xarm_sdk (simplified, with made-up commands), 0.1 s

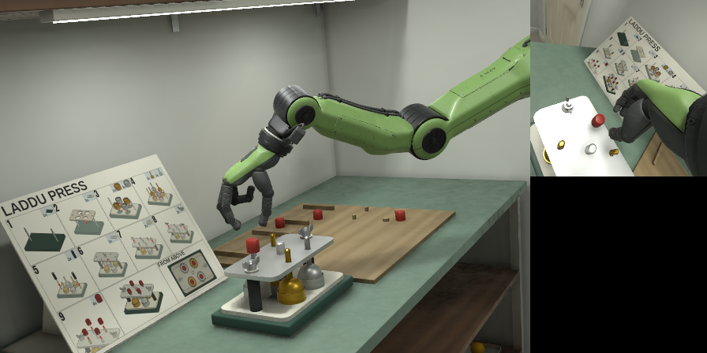R 658 -515 165, -1 0 -100, 64 -77 -1, 32, tips 15 23 124, 24 70 125, 6 71 125, -10 40 66. Base. Camera 1592 401 521, -72 -67 -21, -66 74 -10
arm.set_servo_cartesian([658.0, -514.6, 165.4, -179.7, 0.3, 39.8])
arm.set_gripper_position(283)
arm.move_thumb(14.6, 23.3, 124.1)
arm.move_index(24.0, 69.9, 125.0)
arm.move_middle(6.2, 70.6, 125.2)
arm.move_ring(-9.7, 39.9, 66.0)
base.move(0.0, 0.0, 0.0)

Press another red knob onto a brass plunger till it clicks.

arm.set_servo_cartesian([657.8, -514.9, 165.1, -179.7, 0.4, 39.8])
arm.set_gripper_position(285)
arm.move_thumb(14.7, 23.3, 124.2)
arm.move_index(24.0, 70.0, 125.0)
arm.move_middle(5.4, 70.2, 124.7)
arm.move_ring(-9.8, 39.9, 66.1)
